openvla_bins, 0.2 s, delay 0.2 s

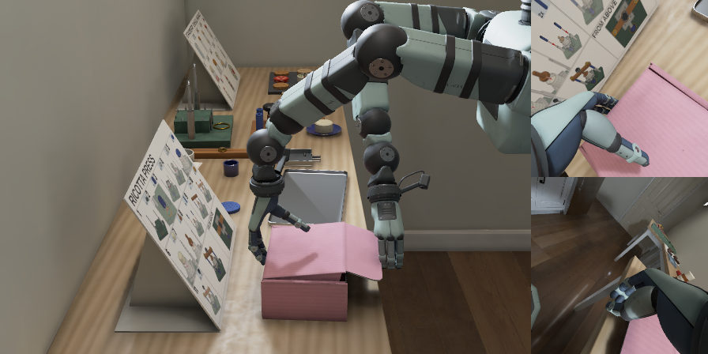R 251 163 1482, 10 92 37, -8 38 -92, 6, tips 13 30 105, 18 49 105, 3 48 105, -10 49 102. L 37 125 1490, 63 73 25, 77 -56 -30, 81, tips 12 11 103, 18 -91 103, 3 -92 104, -11 -91 102. Base. Camera 1638, -2 -92 -39

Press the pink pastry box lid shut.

113 120 125 128 128 128 21 128 128 128 128 128 128 128 128 128 128 128 128 125 127 128 128 134 116 240 128 128 128 128 129 129 128 129 129 128 128 128 128 128 128
